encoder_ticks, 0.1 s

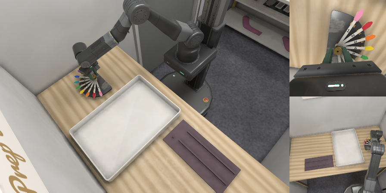R joints 20 55 58 0 67 53, 636 -284 899, 0 0 -100, 96 29 0, 33. Torso joints 441. Base. Camera 834 492 1864, -29 -39 -87, -73 68 -7
2280,2675,2703,2046,2814,2650,33,441,0,0,2048

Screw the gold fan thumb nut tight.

2280,2675,2703,2046,2813,2332,33,441,0,0,2048
